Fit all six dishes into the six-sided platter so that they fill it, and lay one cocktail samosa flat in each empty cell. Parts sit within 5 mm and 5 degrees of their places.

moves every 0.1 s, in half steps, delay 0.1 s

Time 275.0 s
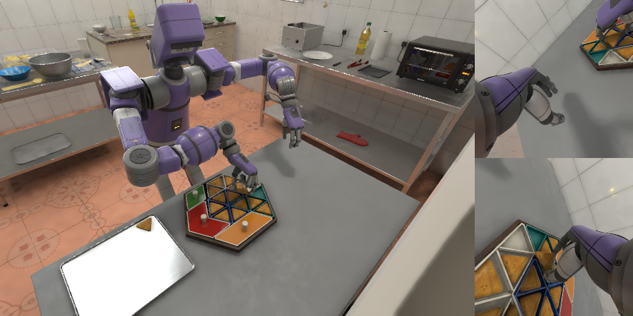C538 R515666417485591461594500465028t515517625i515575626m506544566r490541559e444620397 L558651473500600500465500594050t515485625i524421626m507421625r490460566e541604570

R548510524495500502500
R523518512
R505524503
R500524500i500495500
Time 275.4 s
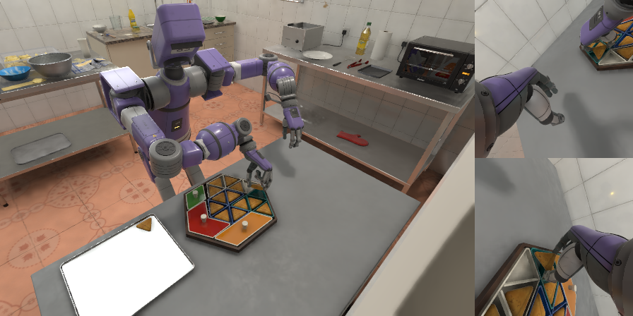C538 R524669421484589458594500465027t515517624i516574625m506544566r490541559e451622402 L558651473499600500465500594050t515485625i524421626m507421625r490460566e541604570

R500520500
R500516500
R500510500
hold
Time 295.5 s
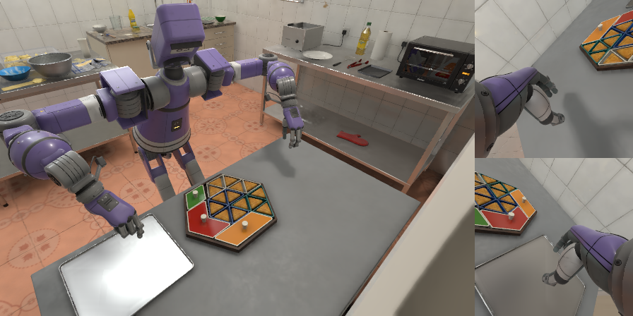C538 R426650357501600500590500456038t516511624i515583625m506544574r490540566e345601411 L558651473499600500465500594050t515485625i524421626m507421625r490460566e541604570

R471508481499512502500
R487508491
hold
hold
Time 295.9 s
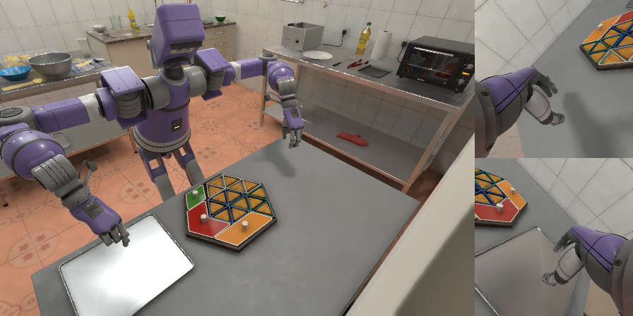C538 R422651355500600500587500451038t516511624i515583625m506544574r490540566e343601413 L558651473499600500465500594050t515485625i524421626m507421625r490460566e541604570

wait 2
R512500506499500497500
R527502514498500495500
R550506525496500494500
R572510534496500494500
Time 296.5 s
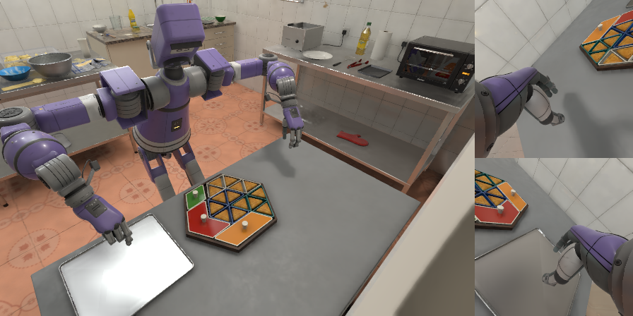C538 R426652357502600499587498451038t516511624i515583625m506544574r490540566e344601412 L558651473499600500465500594050t515485625i524421626m507421625r490460566e541604570

R587510541496500494500
R594510545496500494500
R599512548496500494500
R599512548496500494500e551518452
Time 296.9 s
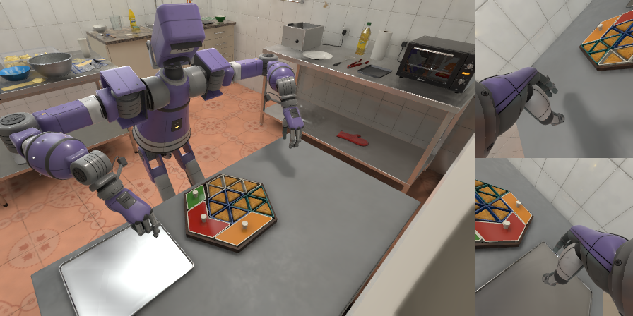C538 R445654366507600496587492451038t516511624i515583625m506544574r490540566e352605404 L558651473500600500465500594050t515485625i524421626m507421625r490460566e541604570

R600512550496500494500
R597508547496500494500
R600514550498500495500
R597512547
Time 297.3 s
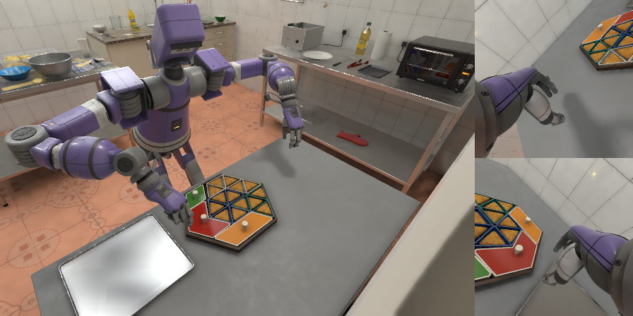C538 R466656376511599494587488452038t516511624i515583625m506544574r490540566e367609393 L558651473500600500465500594050t515485625i524421626m507421625r490460566e541604570

R599510548
R599510548
R600512546e609522475
R599512548e614516483
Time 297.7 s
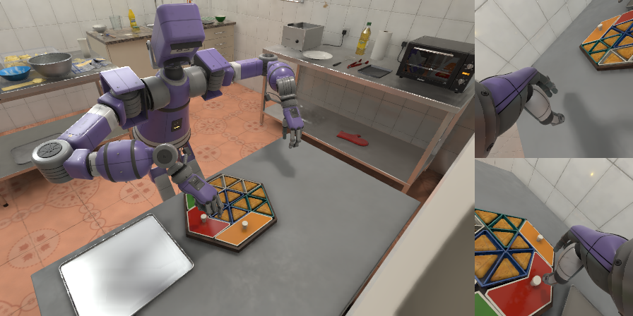C538 R488659387511599494587487452038t516511624i515583625m506544574r490540566e390615386 L558651473500600500465500594050t515485625i524421626m507421625r490460566e541604570

R597510547
R599512548
R596516546
R592518544e601516517
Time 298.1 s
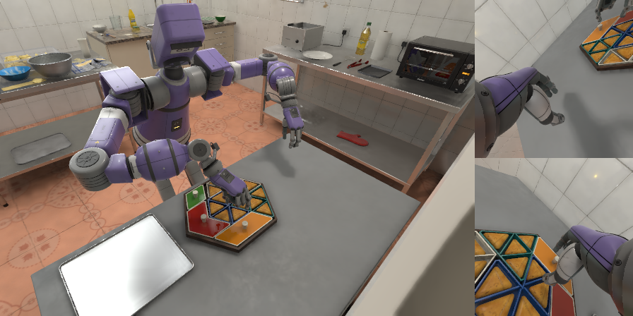C538 R509661397511599494587487452038t516511624i515583625m506544574r490540566e414620386 L558651473500600500465500594050t515485625i524421626m507421625r490460566e541604570

R585524541e590514521
R572528534e573516524
R548532524
R521526511
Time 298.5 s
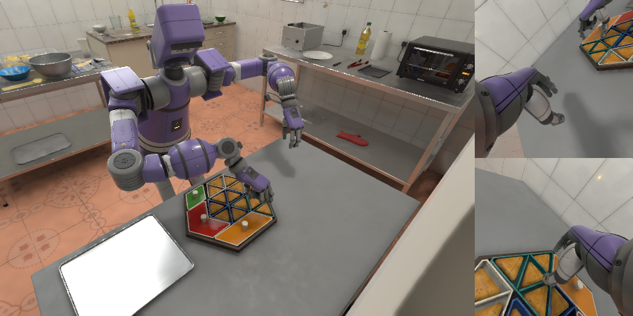C538 R527667405511599494587487452038t516511624i515583625m506544574r490540566e430623391 L558651473499600500465500594050t515485625i524421626m507421625r490460566e541604570

R505520503
R500514500
R500512500
R500510500
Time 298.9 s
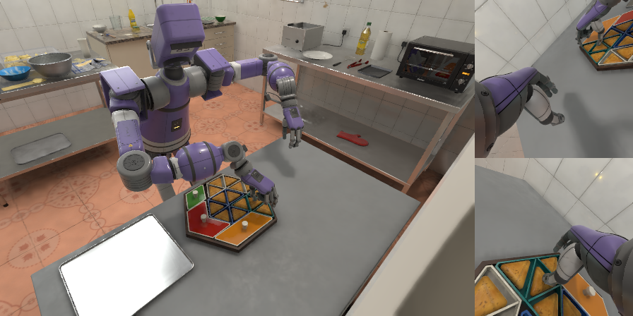C538 R528671406511599494587487452038t516511624i515583625m506544574r490540566e431625392 L558651473499600500465500594050t515485625i524421626m507421625r490460566e541604570

hold
hold
R499502502t500500501
R501502503t499500501
R502502505
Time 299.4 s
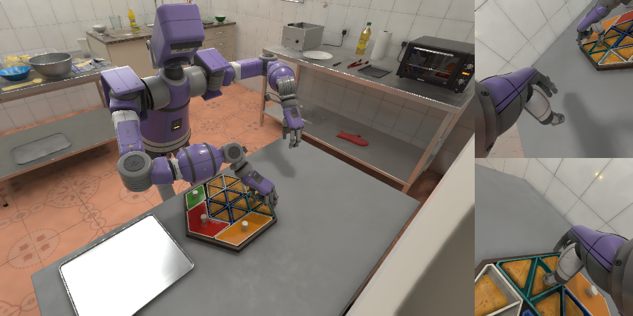C538 R528672406511599494587487452037t515511624i515583625m506544574r490540566e431625392 L558651473499600500465500594050t515485625i524421626m507421625r490460566e541604570

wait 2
Rt501499500
Rt502498500
hold
R499496502
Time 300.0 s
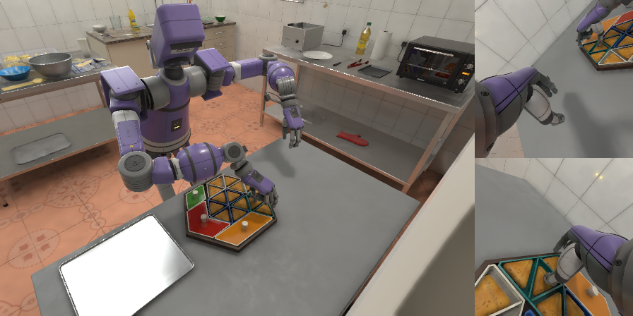C538 R528672406511599494587487452037t514511625i515583625m506544574r490540566e431625392 L558651473499600500465500594050t515485625i524421626m507421625r490460566e541604570

R499490502
R501480498
R501476498t500501500
R500484500
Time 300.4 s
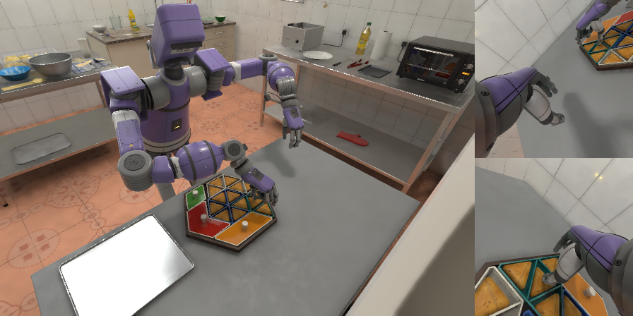C538 R528668406512599494587487452038t516510625i515583625m506544574r490540566e431624392 L558651473499600500465500594050t515485625i524421626m507421625r490460566e541604570

hold
hold
R504500509
R510500521
